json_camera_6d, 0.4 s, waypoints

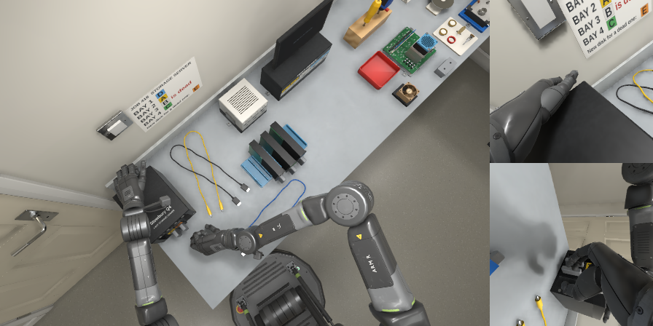R -144 235 972, -48 -34 81, -73 67 -16, 30, tips 15 25 124, 24 70 125, 6 71 125, -10 40 65, -21 39 59. L -350 61 973, -4 -10 99, 51 86 11, 0, tips 65 -96 80, 23 -77 104, 5 -84 111, -13 -78 106, -31 -64 88. Base. Camera 1069, 0 -23 -97
{"right": {"position": [-0.144, 0.235, 0.972], "rotation": [0.485, 0.664, 0.569, -0.728, 0.667, -0.159], "gripper": 0.030, "thumb": [0.015, 0.025, 0.124], "index": [0.024, 0.070, 0.125], "middle": [0.006, 0.071, 0.125], "ring": [-0.010, 0.040, 0.065], "little": [-0.021, 0.039, 0.059]}, "left": {"position": [-0.350, 0.061, 0.973], "rotation": [0.862, -0.506, -0.019, 0.505, 0.856, 0.110], "gripper": 0.000, "thumb": [0.065, -0.096, 0.080], "index": [0.023, -0.077, 0.104], "middle": [0.005, -0.084, 0.111], "ring": [-0.013, -0.078, 0.106], "little": [-0.031, -0.064, 0.088]}, "base": [0.000, 0.000, 0.000]}

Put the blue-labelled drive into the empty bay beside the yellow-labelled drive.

{"right": {"position": [-0.059, 0.192, 0.946], "rotation": [0.494, 0.676, 0.546, -0.733, 0.662, -0.157], "gripper": 0.033, "thumb": [0.015, 0.023, 0.124], "index": [0.024, 0.071, 0.126], "middle": [0.006, 0.072, 0.125], "ring": [-0.010, 0.040, 0.065], "little": [-0.021, 0.039, 0.059]}, "left": {"position": [-0.351, 0.059, 0.972], "rotation": [0.862, -0.507, -0.017, 0.506, 0.855, 0.114], "gripper": 0.000, "thumb": [0.065, -0.096, 0.079], "index": [0.023, -0.080, 0.105], "middle": [0.005, -0.084, 0.111], "ring": [-0.013, -0.078, 0.106], "little": [-0.032, -0.068, 0.091]}, "base": [0.000, 0.000, 0.000]}
